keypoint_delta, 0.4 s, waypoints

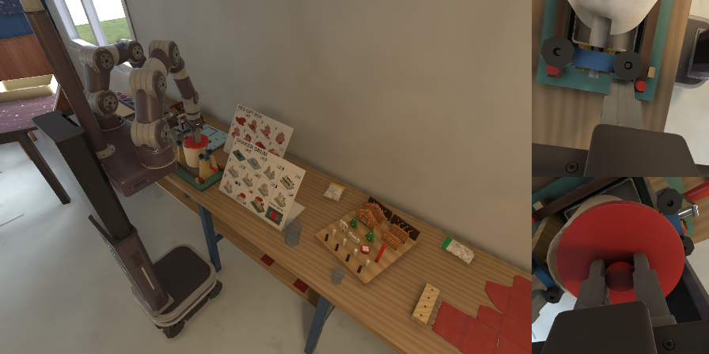R -351 759 1176, -4 100 1, 56 3 -83, 26. L -490 827 1254, 32 91 -28, -65 -1 -76, 0. Base. Camera 993, 0 65 76, 100 0 0

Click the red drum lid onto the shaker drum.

R496510498481493512469502528 L501500500 B500500500
